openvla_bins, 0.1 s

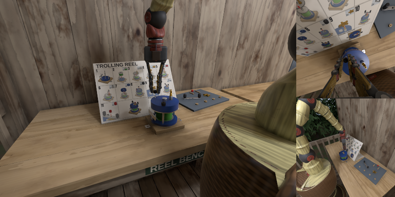R 31 -46 623, 1 93 38, 100 -2 3, 16. Camera 361, -1 -93 -38

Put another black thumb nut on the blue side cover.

128 130 129 128 128 128 16
